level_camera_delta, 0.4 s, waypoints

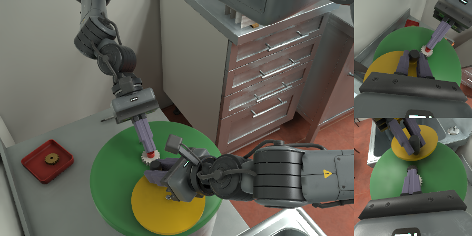R -62 626 485, 36 58 -74, -90 0 -43, 0. L -43 611 411, -66 59 46, 57 0 82, 23. Base. Camera 920, 0 74 67, 100 0 0

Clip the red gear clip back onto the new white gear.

R501511501 L500500500500500500477 B500500500
